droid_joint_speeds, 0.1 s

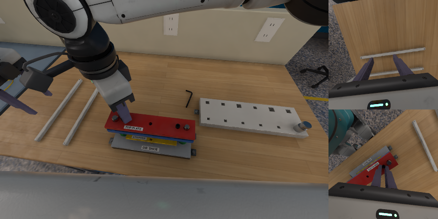R joints 112 -9 -96 89 112 -82 -35, 324 123 137, 0 0 -100, 76 64 0, 12. L joints 119 81 -117 102 -85 91 -76, 400 461 88, 0 0 -100, 99 -10 0, 73. Torso joints 343. Camera 141 2 449, 56 2 -83, 4 -100 0

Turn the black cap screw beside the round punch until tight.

[0.22, -0.02, -0.20, 0.05, 0.23, 0.24, 2.04, 0.93, -0.02, 0.00, -0.01, 0.00, -0.01, -0.02, 0.00, 0.43, 0.008]
